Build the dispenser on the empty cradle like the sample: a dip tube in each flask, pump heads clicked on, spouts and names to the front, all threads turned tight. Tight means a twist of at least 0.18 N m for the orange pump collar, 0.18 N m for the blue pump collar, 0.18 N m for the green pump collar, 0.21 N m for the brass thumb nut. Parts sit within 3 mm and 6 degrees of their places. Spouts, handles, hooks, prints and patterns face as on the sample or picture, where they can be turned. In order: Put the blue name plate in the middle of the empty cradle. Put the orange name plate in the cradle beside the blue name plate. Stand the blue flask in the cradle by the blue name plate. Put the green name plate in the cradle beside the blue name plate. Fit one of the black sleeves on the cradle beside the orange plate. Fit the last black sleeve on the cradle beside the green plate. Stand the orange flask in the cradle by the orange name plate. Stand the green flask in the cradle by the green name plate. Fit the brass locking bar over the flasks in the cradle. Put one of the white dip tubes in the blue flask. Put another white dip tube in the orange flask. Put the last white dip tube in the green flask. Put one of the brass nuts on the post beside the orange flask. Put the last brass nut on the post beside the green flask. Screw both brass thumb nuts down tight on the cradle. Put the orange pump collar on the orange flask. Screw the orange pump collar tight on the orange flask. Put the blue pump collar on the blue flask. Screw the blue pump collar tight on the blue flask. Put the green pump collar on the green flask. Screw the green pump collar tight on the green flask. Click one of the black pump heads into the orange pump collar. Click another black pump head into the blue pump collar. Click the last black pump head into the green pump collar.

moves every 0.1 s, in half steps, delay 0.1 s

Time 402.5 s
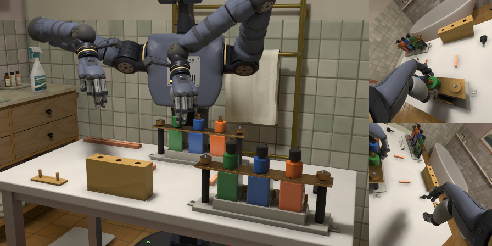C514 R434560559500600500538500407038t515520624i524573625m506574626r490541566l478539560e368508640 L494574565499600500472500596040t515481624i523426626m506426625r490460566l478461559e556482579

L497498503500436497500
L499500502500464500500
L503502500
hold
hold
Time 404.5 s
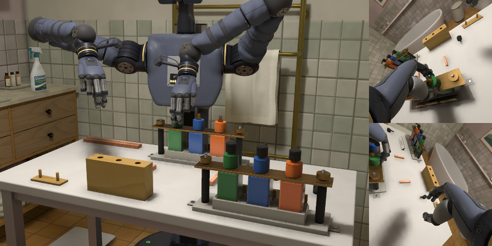C514 R434560559500600500538500408038t515520624i524573625m506574626r490541566l478539560e368508640 L494574566500600500530500595027t516475624i524432625m506434625r490460559l479460554e568485578

L502500501500592500500l500499498
L500500503502578501500i498513497r499499498e552506519
L502500504502570501500
L502500504502564501500
L500500503502558501500t500481494i498514496m501510496r500498499e528532492
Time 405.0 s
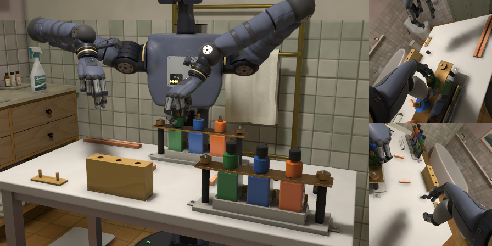C514 R433560559500600500538500407038t515520624i524573625m506574626r490541566l478539560e368508640 L494574565500600499588500547026t515473624i524430626m505434625r490459556l478459551e587489581

L500500503502556501500e537570473
L502500504503558500500e540604463
L502500504501566498500e527624460
L503500505501574498500e508620462
L505500504504582498500
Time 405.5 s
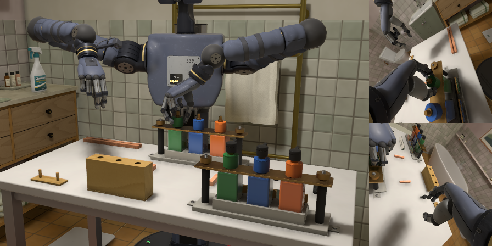C514 R433560559500600500538500407038t515520624i524573625m506574626r490541566l478539560e368508640 L494574565500600498600500491026t514473624i524431626m506433625r490457556l478459551e595510574

L505500504503594497500
L506500505501602498500t503481494m500512495
L506500505504604498500e424530467
R504498501 L507500504503604497500e412516469
L507500504501604498500e409506475
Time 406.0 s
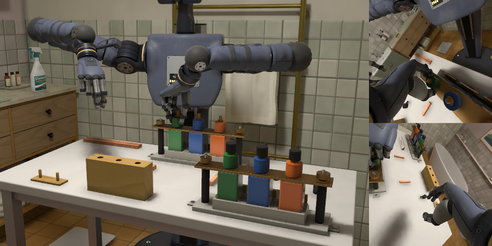C514 R433560559500600500538500407038t515520624i524573625m506574626r490541566l478539560e368508640 L493574565499600499555500417027t512473624i524431626m506432625r490457556l478459551e583526565

L507500504500604497500t506481494e409492482
L509498502501604496500e409490488
L509498502501604496500e413488493
L507498501500604497500e421458502
L507498501500592497500t507478494i498511497m500510496e437436511
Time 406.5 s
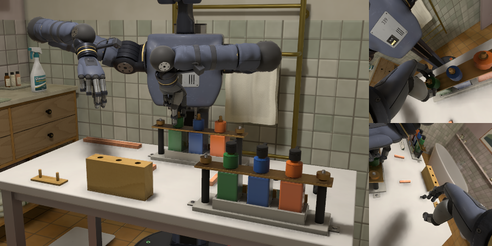C514 R433560559500600500538500408038t515520624i524573625m506574626r490541566l478539560e368508640 L493575566498600500462499407027t512475624i524433625m506434624r490457556l478459551e559526560

L507498501500572497500e449442512
L507498498500546497500
L507498498500520497500
hold
hold
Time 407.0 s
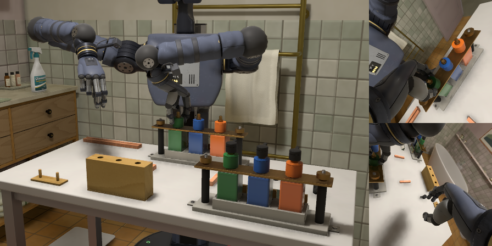C514 R433560559500600500538500408038t515520624i524573625m506574626r490541566l478539560e368508640 L493575566499600500425499434027t514476624i523433625m506435624r490457556l478459551e549515562

Lt505478494i499510497m500508497
Lt503489498i500505499m500504499
Lt500501500i500499500m500499500
Lt500502500i500498500m500498500
L507498498500494497500t500502500i499497500m500497500
L504498498500478497500t501503500i500496500m500496500e507496501
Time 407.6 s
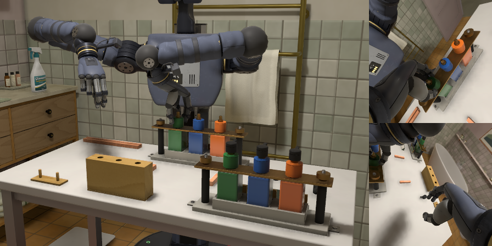C514 R434560559500600500538500408038t515520624i524573625m506574626r490541566l478539560e368508640 L494575566499600500425499434032t513479624i523432625m506433625r490457556l478459551e549515562

R500500500 L500498500501460498500t501503500i500495500m500494500r500502502l500501502
L499498502500440500500t502502500r500501504l501503503e534500499
L502500501500428500500r500502507l501502505
L503500500500434500500t501500500r500501506e544500500
L502500501502450501500t500499500m500499501r500500504
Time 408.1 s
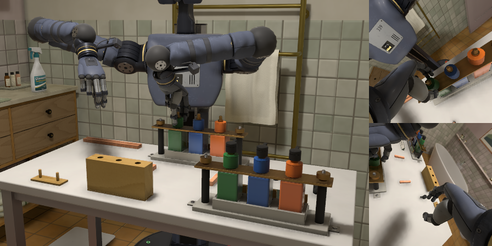C514 R434560559500600500538500408038t515520624i524573625m506574626r490541566l478539560e368508640 L494574565500600499465500406040t515482624i523426625m506426625r490459561l479461555e555515562

L499498502502472501500r500500502l500500502
Lr500500502
L500500500l500500502
Lr500500502
Lt500496500i500504500m500505500l500500502
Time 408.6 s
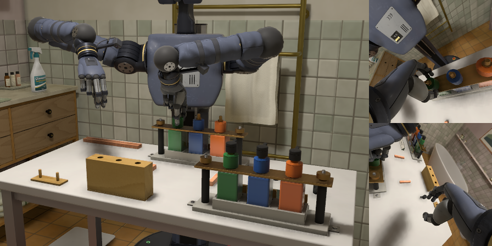C514 R434560559500600500538500408038t515520624i524573625m506574626r490541566l478539560e368508640 L494574566500600500482500402040t515481624i523426625m506425626r490459565l479461558e560516562

Lt500490500i500510500m500506500r500501501
Lt500493500m500506500
Lt500501500i500505500m500506500
Lt500496499i500500499m500503499
Lt501486497i500503499m500506498r500499498l501499498
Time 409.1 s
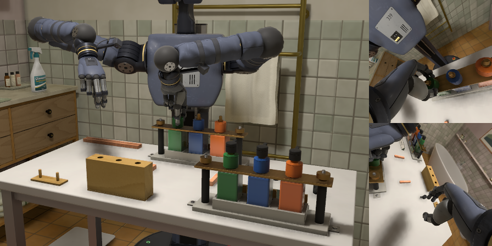C514 R434560559500600500538500408038t515520624i524573625m506574626r490541566l478539560e368508640 L494574566500600500481500402030t515478625i523434625m506431626r490460566l478461560e560516562

Lt502476493i499508497m500508496r500500497
Lt502476493i499510498m500511496l501499497
Lt501477493i499511497m499512495r500500497
Lr500500497l500500498
Lt501481495i499509498m499511497r500500497l500500498
